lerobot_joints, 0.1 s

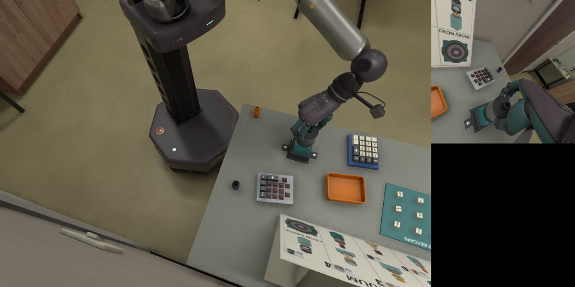R joints -49 88 -79 58 47 87 102, 622 106 153, 3 1 -100, -27 -96 -1, 44, tips 13 18 124, 25 76 125, 6 78 125, -10 43 56, -22 41 51. Torso joints 743. Base. Camera 803 -312 891, -39 21 -89, 60 80 -7
{"j1.pos": -49.4, "j2.pos": 88.0, "j3.pos": -79.3, "j4.pos": 58.4, "j5.pos": 46.6, "j6.pos": 86.8, "j7.pos": 101.8, "grip.pos": 46, "thumb_x.pos": 12.7, "thumb_y.pos": 17.6, "thumb_z.pos": 124.1, "index_x.pos": 24.5, "index_y.pos": 76.5, "index_z.pos": 125.1, "middle_x.pos": 6.2, "middle_y.pos": 77.8, "middle_z.pos": 125.3, "ring_x.pos": -9.7, "ring_y.pos": 43.2, "ring_z.pos": 55.6, "little_x.pos": -21.9, "little_y.pos": 41.4, "little_z.pos": 50.9, "t1.pos": 743.2, "forward.pos": 0.0, "left.pos": 0.0, "turn_left.pos": 0.0}

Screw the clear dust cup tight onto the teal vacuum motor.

{"j1.pos": -40.1, "j2.pos": 89.2, "j3.pos": -78.6, "j4.pos": 44.3, "j5.pos": 50.3, "j6.pos": 103.2, "j7.pos": 123.5, "grip.pos": 31, "thumb_x.pos": 15.7, "thumb_y.pos": 40.6, "thumb_z.pos": 119.1, "index_x.pos": 22.5, "index_y.pos": 66.5, "index_z.pos": 123.1, "middle_x.pos": 6.2, "middle_y.pos": 66.8, "middle_z.pos": 122.3, "ring_x.pos": -9.8, "ring_y.pos": 43.5, "ring_z.pos": 55.4, "little_x.pos": -21.6, "little_y.pos": 41.4, "little_z.pos": 50.9, "t1.pos": 745.3, "forward.pos": 0.0, "left.pos": 0.0, "turn_left.pos": 0.0}
